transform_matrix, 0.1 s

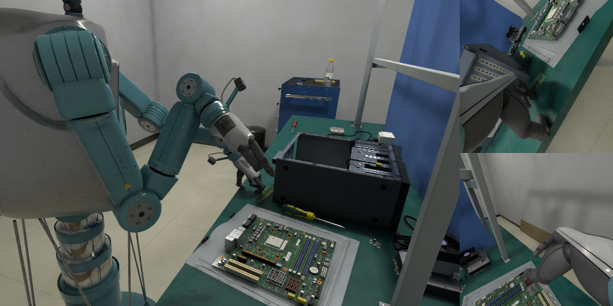R 389 -347 267, 63 -22 -75, -31 -95 2, 19, tips 15 23 125, 15 70 126, 6 44 74. L 558 -1 -2, 18 11 -98, -51 86 0, 23, tips 17 -21 106, 16 -75 108, 6 -44 74. Camera 93 -790 495, 40 84 -36, 91 -42 3
right matrix: 0.713 -0.307 0.630 0.389 -0.217 -0.951 -0.218 -0.347 0.667 0.019 -0.745 0.267; gripper: 0.019; thumb: 0.015 0.023 0.125; index: 0.015 0.070 0.126; middle: 0.006 0.044 0.074
left matrix: -0.841 -0.511 0.178 0.558 -0.499 0.860 0.109 -0.001 -0.208 0.003 -0.978 -0.002; gripper: 0.023; thumb: 0.017 -0.021 0.106; index: 0.016 -0.075 0.108; middle: 0.006 -0.044 0.074

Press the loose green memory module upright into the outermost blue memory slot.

right index: 0.015 0.071 0.126; middle: 0.006 0.044 0.073
left matrix: -0.842 -0.512 0.172 0.555 -0.499 0.859 0.112 0.004 -0.205 0.008 -0.979 -0.001; thumb: 0.016 -0.021 0.106; index: 0.016 -0.073 0.108
